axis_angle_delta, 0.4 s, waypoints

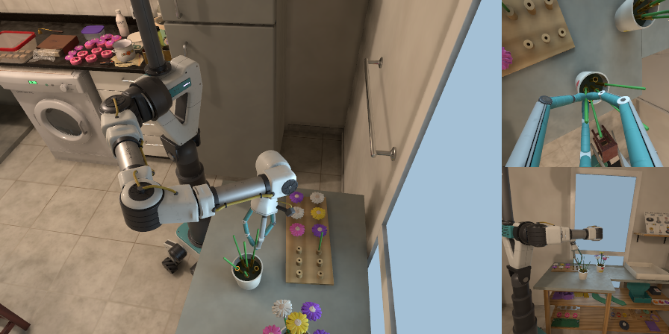R 507 -149 150, 3 -34 -94, -28 -90 32, 2, tips 0 -6 200, 6 4 200, -7 4 199. Base. Camera 907 -568 1127, -47 50 -73, 76 65 -5

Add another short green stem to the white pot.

position: 0.0 -0.5 -1.2; gripper: 0.0; thumb: 0.0 0.6 -0.2; index: -1.0 -0.5 -0.4; middle: 0.8 -0.5 -0.3
